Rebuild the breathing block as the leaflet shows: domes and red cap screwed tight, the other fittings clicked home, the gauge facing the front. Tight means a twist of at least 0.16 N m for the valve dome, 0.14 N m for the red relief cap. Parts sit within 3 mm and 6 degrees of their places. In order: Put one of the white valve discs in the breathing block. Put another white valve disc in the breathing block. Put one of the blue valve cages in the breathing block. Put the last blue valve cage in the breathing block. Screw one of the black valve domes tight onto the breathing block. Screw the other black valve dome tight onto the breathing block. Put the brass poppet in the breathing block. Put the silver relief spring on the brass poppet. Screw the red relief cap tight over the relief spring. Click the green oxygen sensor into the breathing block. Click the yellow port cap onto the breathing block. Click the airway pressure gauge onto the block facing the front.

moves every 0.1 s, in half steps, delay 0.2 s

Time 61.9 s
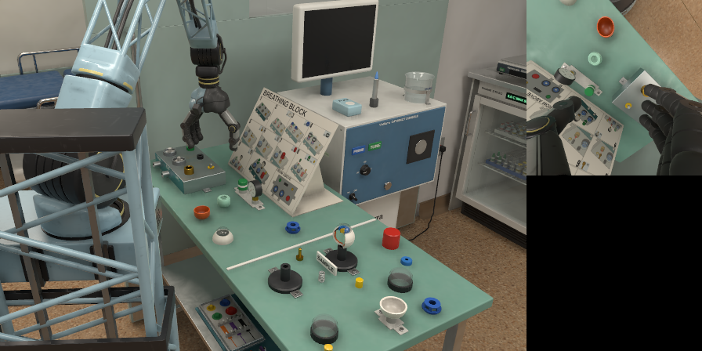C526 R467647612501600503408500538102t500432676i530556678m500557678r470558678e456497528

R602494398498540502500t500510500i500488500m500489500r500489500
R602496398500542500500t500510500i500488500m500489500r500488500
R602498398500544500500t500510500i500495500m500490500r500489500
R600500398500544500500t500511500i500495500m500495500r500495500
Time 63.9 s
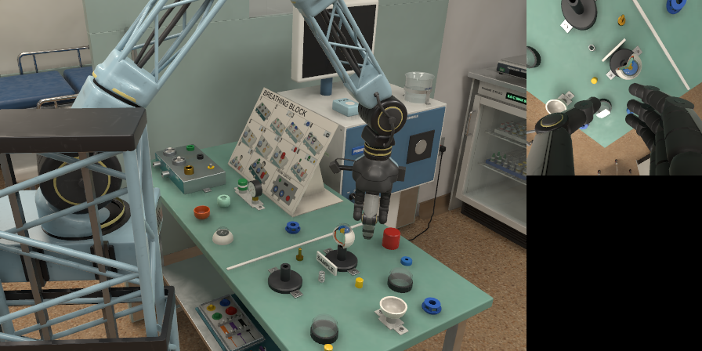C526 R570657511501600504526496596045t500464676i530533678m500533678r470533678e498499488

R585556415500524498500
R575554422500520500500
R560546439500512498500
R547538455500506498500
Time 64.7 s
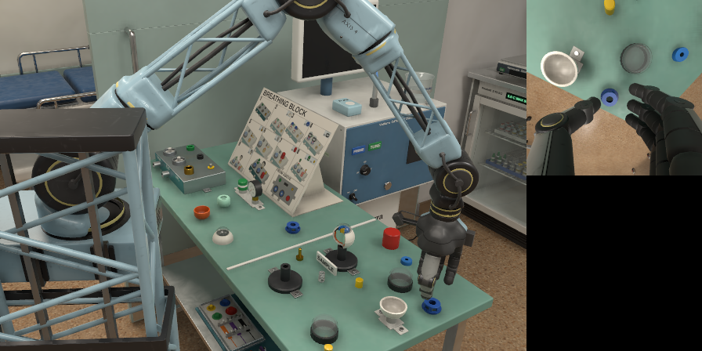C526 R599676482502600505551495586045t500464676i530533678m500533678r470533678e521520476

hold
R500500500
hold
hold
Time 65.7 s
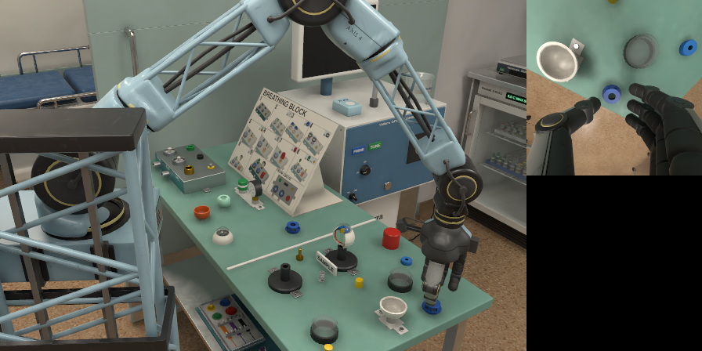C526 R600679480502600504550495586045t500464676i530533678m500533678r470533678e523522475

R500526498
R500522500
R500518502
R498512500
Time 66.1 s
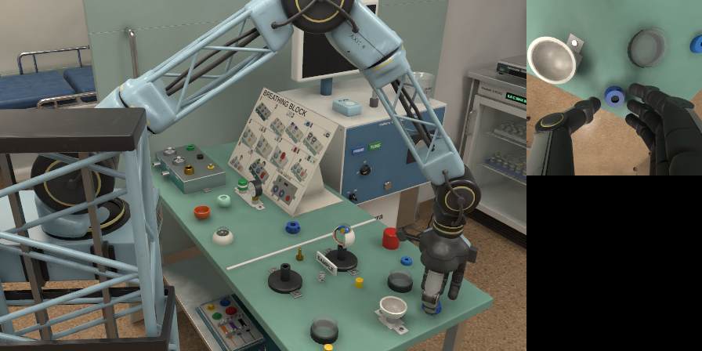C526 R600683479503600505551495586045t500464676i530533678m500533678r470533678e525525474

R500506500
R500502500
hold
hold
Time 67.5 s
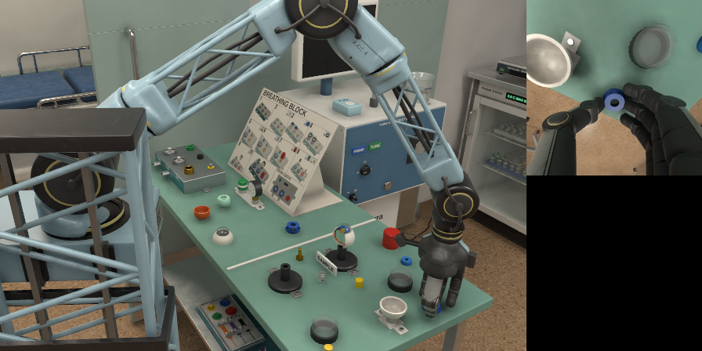C526 R600686479503600505551494586031t500472676i530523678m500527679r470522678e526527474

Rt500513496i500495499m500489497r500494499
Rt500511497m500487497
Rt500509498
Ri500498500m500485496
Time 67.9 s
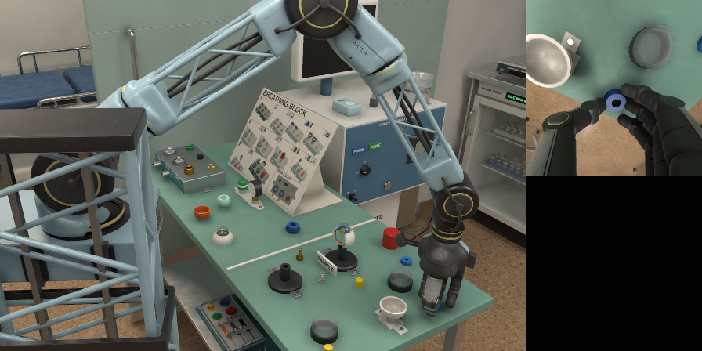C526 R600686479503600505551494586029t500476674i530518676m500528679r470518677e526527474

R500498500t500509498m500484496r500499500
R500490500t500510497i500498500
R498476502
R489458509m500484496r500498500
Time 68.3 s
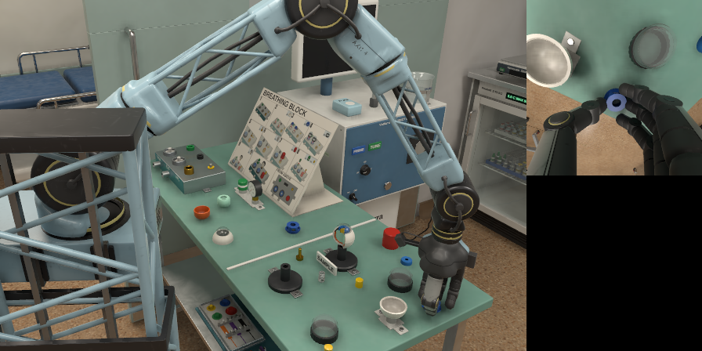C526 R600686479503600505551494586029t500476675i530516676m500528679r470515676e526526474

R477444521
R460432538t500511496i500498499m500482495
R445426553e440434535
R428424570e429430542
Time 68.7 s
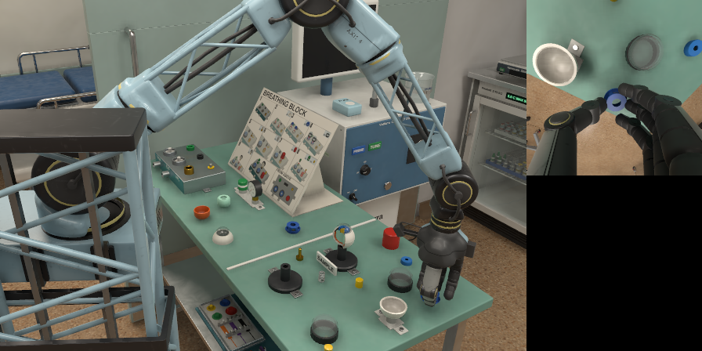C526 R598679481503600505551494586029t500476675i530515676m500528679r470513676e522521475

R417428581e421430544
R411436587e419436543
R407444591e419442545
R404456597e423452546
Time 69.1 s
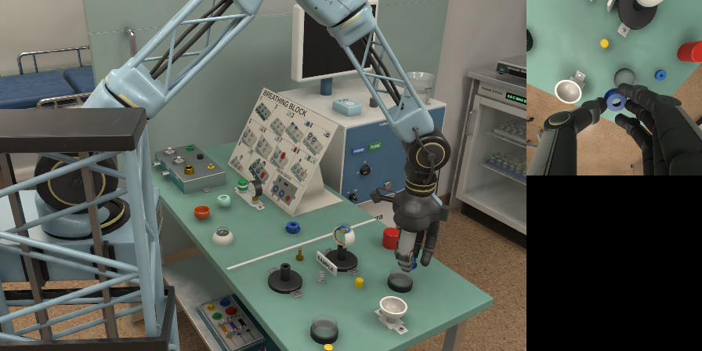C526 R585664493504600505551494586029t500477675i530514676m500528679r470513676e508507482

R402466601e427460544
R402478603e433468544
R402486603502498502500e437474546
R402496605e443482549
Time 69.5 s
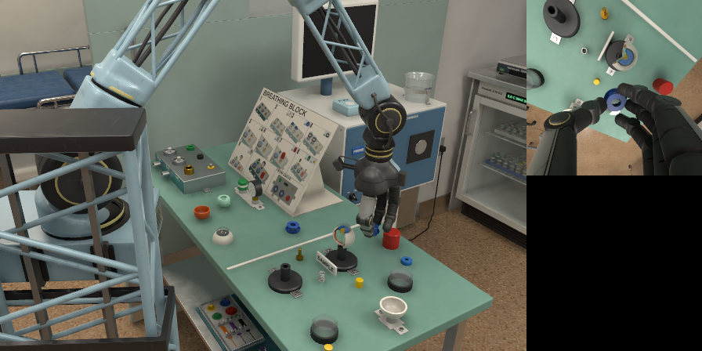C526 R566655512504600505551494586029t500477675i530514676m500528679r470513676e492496491

R402504605e445488549
R402508607e447494551
R404508605e449498551
R402510605e449500553
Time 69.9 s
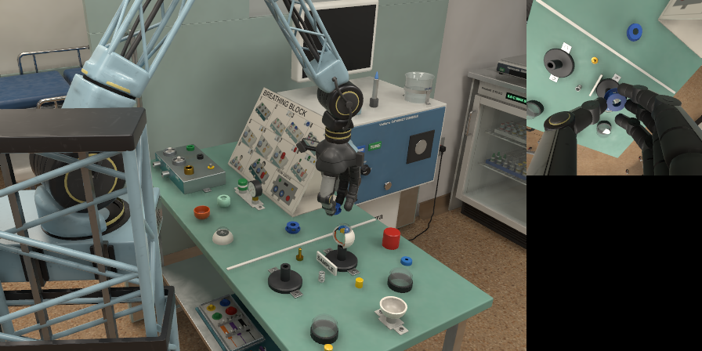C526 R546654533503600505550494586029t500477675i530514676m500528679r470513676e480492501

R404510605t500511497i500500501m500481494e449502553
R402510605e449504553
R404508605
R404504605t500510497m500485495
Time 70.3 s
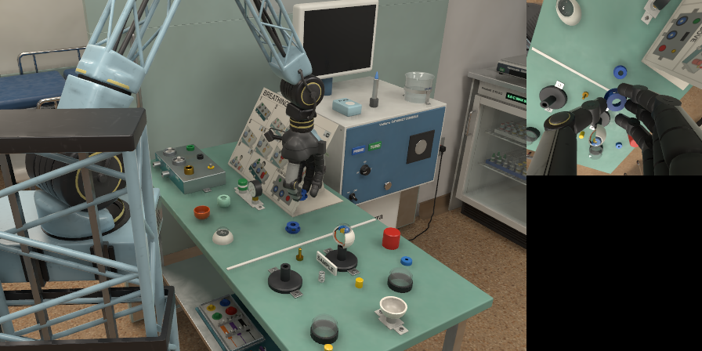C526 R526656554503600505550494586028t500477675i530514676m500528679r470513676e469492512

R404502605t500508498i500501500r500501500
R402500605t500506498i500502500m500486496r500502500
R402500605t500505499i500503501m500487497r500503501
R402500607t500504499m500488497
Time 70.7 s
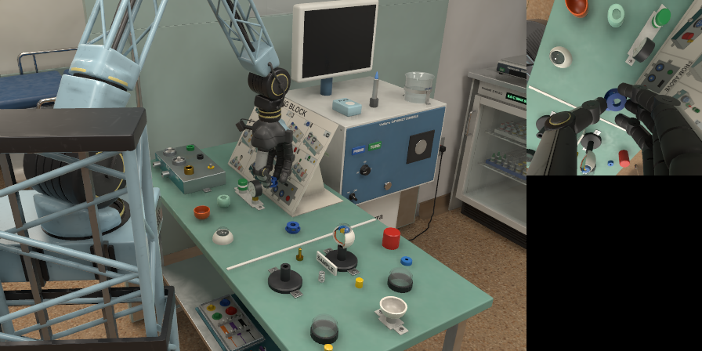C526 R507657575503600505550494586029t500476676i530514677m500528679r470513676e458494523

R402498605t500505498i500501500m500485495
R402500605502498500500t500506498m500487496
R404500605m500489497
R404500605t500508497i500499499m500487496r500500499
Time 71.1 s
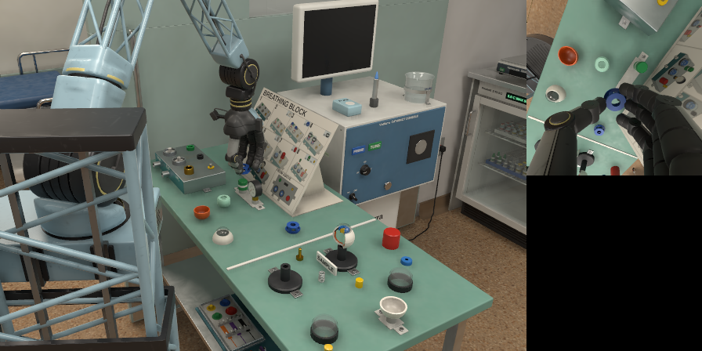C526 R487657596503600505550494586029t500475676i530517677m500527679r470515677e445497533

R402502605t500512496i500498499m500485496r500498499
R402504605i500497499
R402506603t500512496m500484495r500498499
R402508603
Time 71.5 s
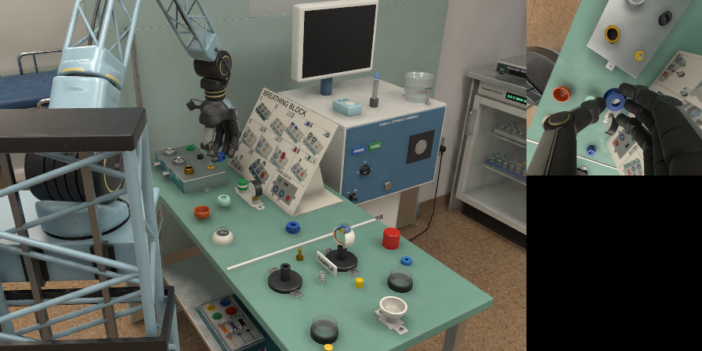C526 R467657617503600505550494586029t500475676i530516676m500527679r470515676e433502542

R402510605
R402512605m500483494
R406516603
R412516595
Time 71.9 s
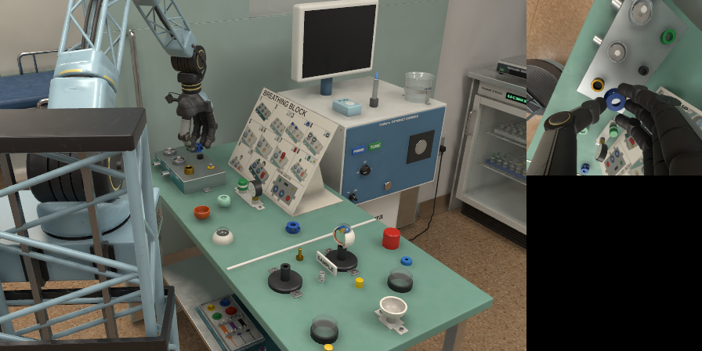C526 R447658637503600505550494586029t500476676i530514676m500527679r470513676e421512551

R421518586
R436516570
R451514555
R466508538
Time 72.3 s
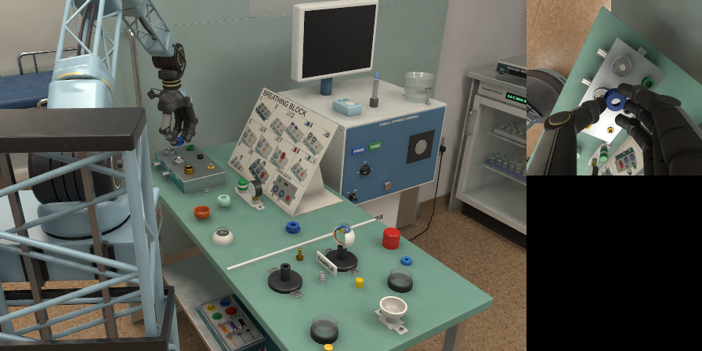C526 R429661656503600505550494587028t500476676i530514676m500527679r470513676e412524561

R479506525
R489502513
hold
R500500502502500500500
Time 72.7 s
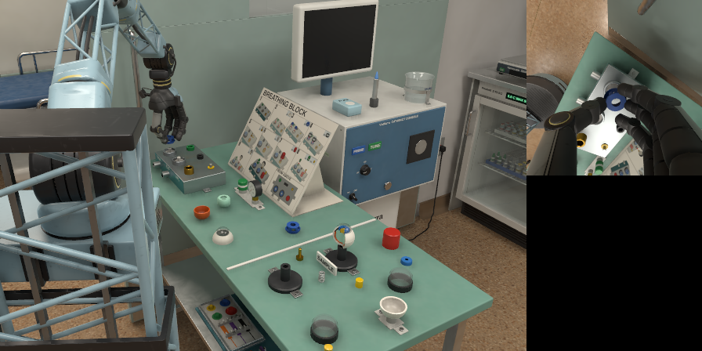C526 R421664665503600505550494587028t500476676i530514676m500527679r470513676e408532565

hold
hold
hold
R500498498
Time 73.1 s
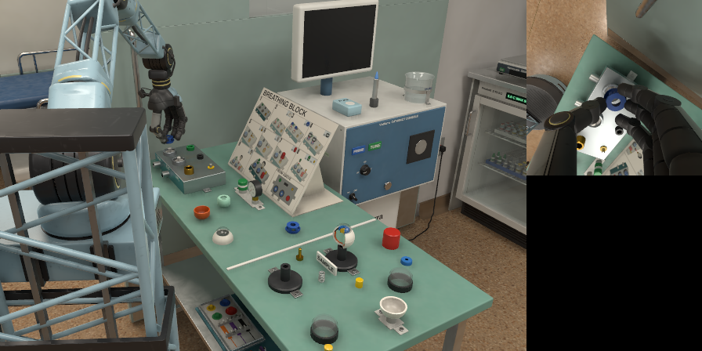C526 R420664666503600506550493586028t500476676i530514676m500527679r470513676e408532565

hold
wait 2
R502506496502500498500
R502510492506500498500
R503516490508500496500
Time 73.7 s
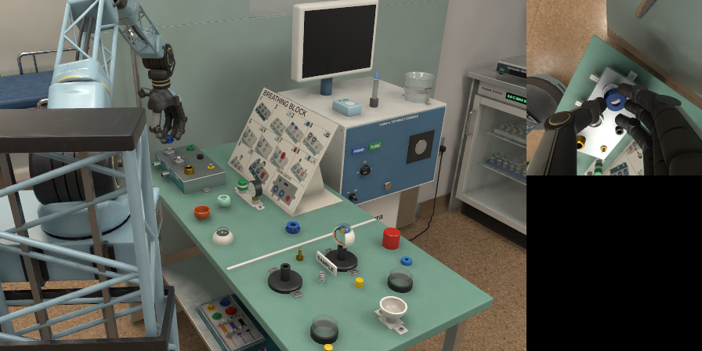C526 R420664666503600506550493586028t500476676i530514676m500527679r470513676e408532565

R505520490506500496500
R502524494504500498500
R500526498m500482494
R500522500
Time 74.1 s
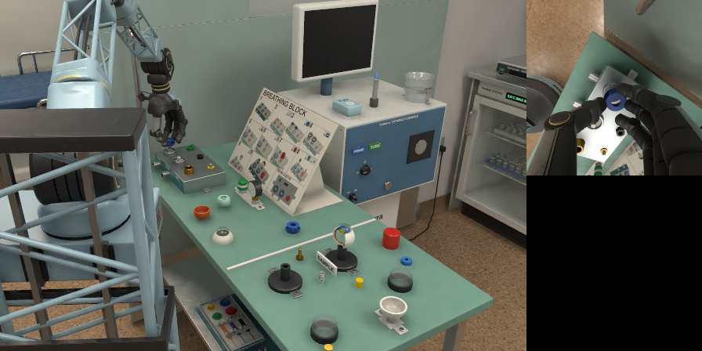C526 R421667664505599511550488586028t500476676i530514676m500527679r470513676e407531564

R500518498
R500510500
R500506500
R500504500
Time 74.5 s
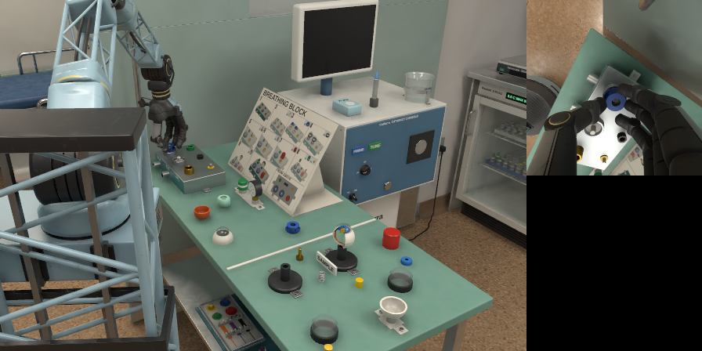C526 R421671664505599511550488586028t500476676i530514676m500527679r470513676e407532565

hold
hold
hold
Rt500506498m500491497
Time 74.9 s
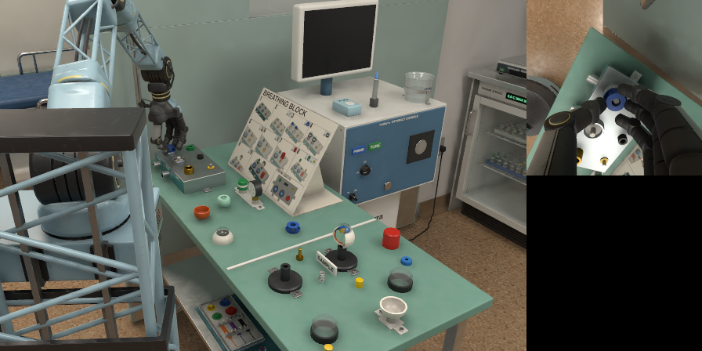C526 R421672664505599511550488586028t500476676i530514676m500527679r470513676e407533565

R500498500t500501500m500499500
R500496500t500499500i500501500m500501500r500501500
Rt500499500
Rt500499500i500502500m500500499r500502500
Rt500499500i500502500r500502500
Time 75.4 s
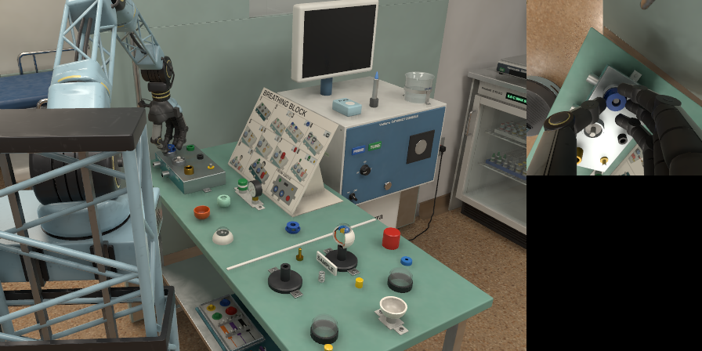C526 R421672664505599511550488586032t500474676i530514676m500530679r470513676e407533565

Rt500495499i500506500m500504499r500506500
Rt500491499i500513501m500507499r500514501
Rt500492500i500513502m500506500r500514502
Rt500496500i500511502m500502500r500511502
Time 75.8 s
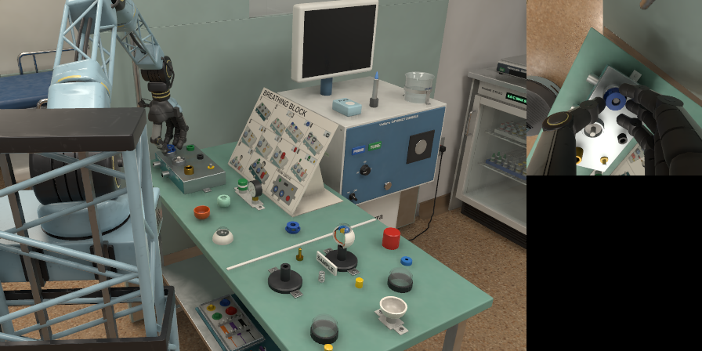C526 R421672664505599511550488586036t500472676i530518676m500531678r470517676e407533565

R500498500m500499500r500506501
R500488500t500498501i500505501m500499500r500505501
R502476496t500498500m500499500
R513462485m500498500
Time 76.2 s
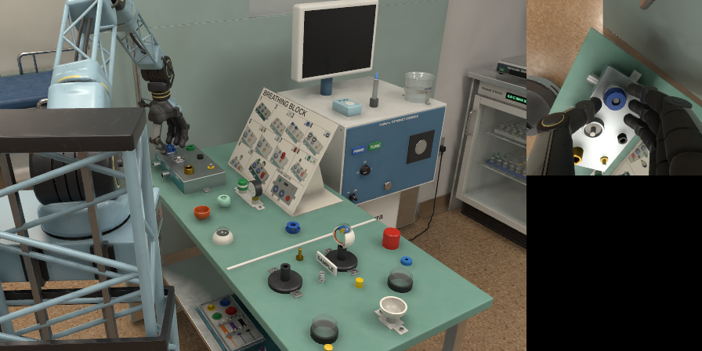C526 R421672664505599511550488586045t500466676i530530678m500535678r470530678e407533565

R528456470
R551454451m500499500
R568458432
R585462417498500502500e541434454
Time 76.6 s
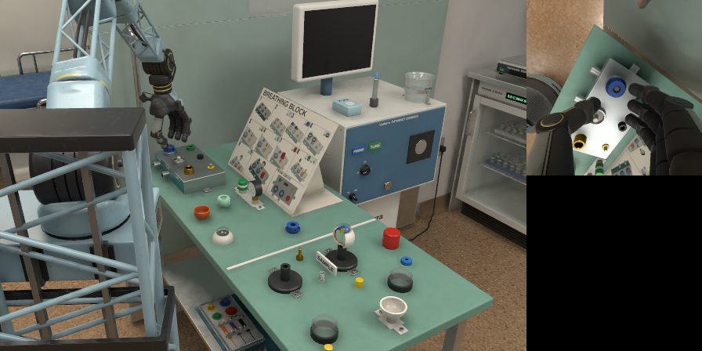C526 R424664660505599512550487586045t500465676i530532678m500533678r470533678e408527562

R591468407e547436453
R600474402
R600482400496502500500
R602488400
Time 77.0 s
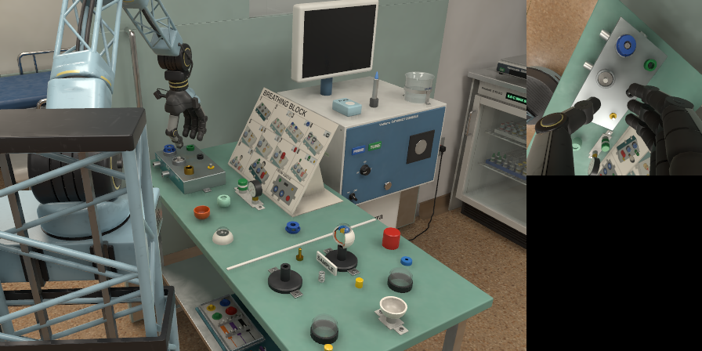C526 R441657644504599512549488586045t500464676i530532678m500533678r470533678e416514553

R600494402496500502500
R600498400496500502500
R600502400496500502500
R600506400494502500500
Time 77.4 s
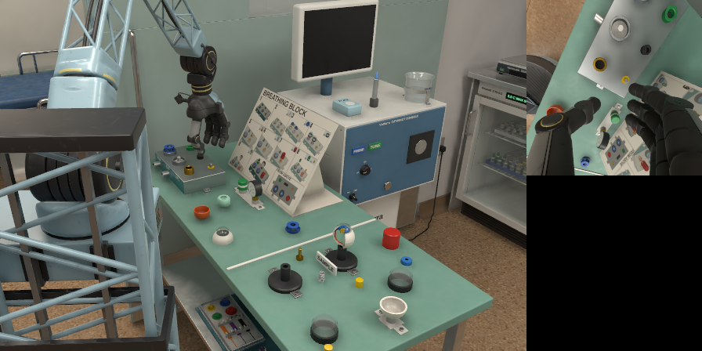C526 R462655624504599510550489586045t500464676i530532678m500533678r470533678e428504543

R600512402
R600518402496500500500
R600524402496500502500
R598530401
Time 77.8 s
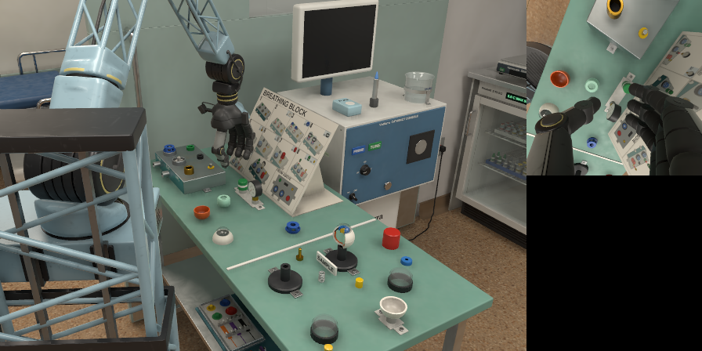C526 R482657604504600508550491586045t500464676i530532678m500533678r470533678e440499536

R596536403
R596540405498500500500
R593546407
R587548415498502500500
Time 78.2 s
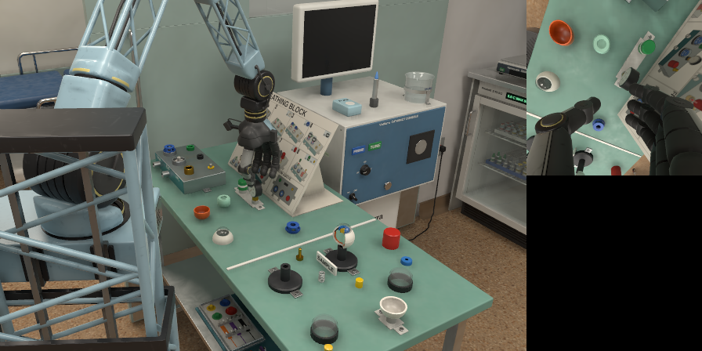C526 R501663584503600506550493586045t500464676i530532678m500533678r470533678e456498531

R575546422498502500500
R560540437
R547532451
R532524468
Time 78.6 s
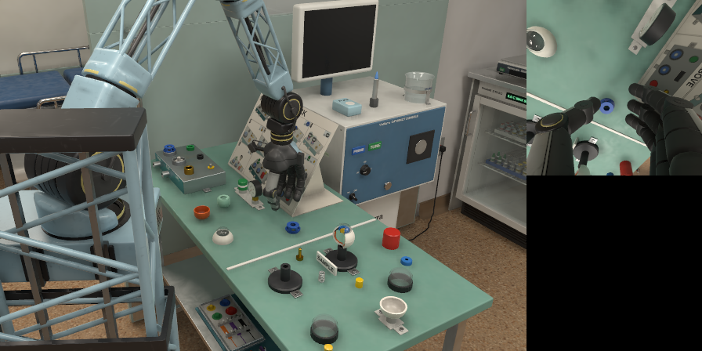C526 R518672568502600505551495586045t500464676i530532678m500533678r470533678e472502527

R519516479
R511508491
hold
R502500498
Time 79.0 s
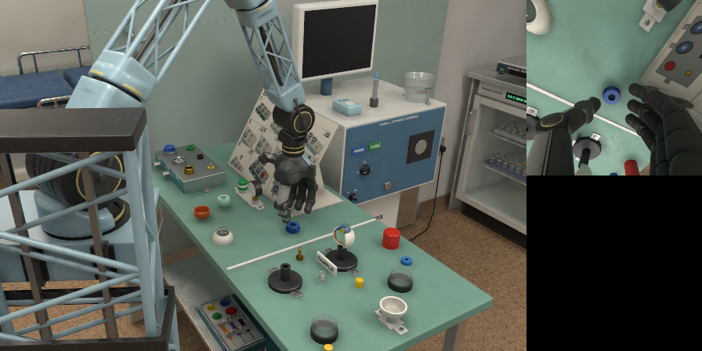C526 R524677562502600505551495586045t500464676i530532678m500533678r470533678e480506524

hold
hold
R500506498
R500512496498500500500
R500520492
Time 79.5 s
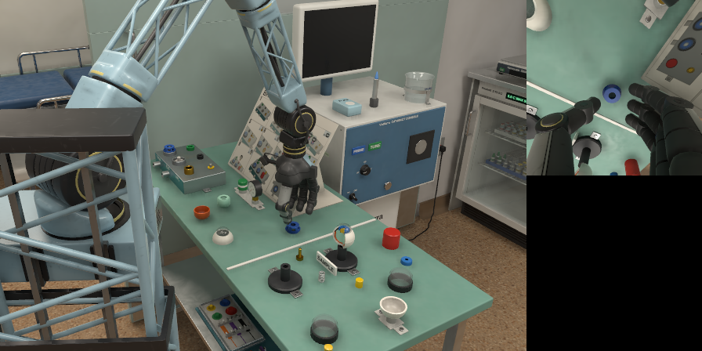C526 R525677561503600505551494586045t500464676i530532678m500533678r470533678e481506524

R500524492
R500526494
R500526498
R500524500
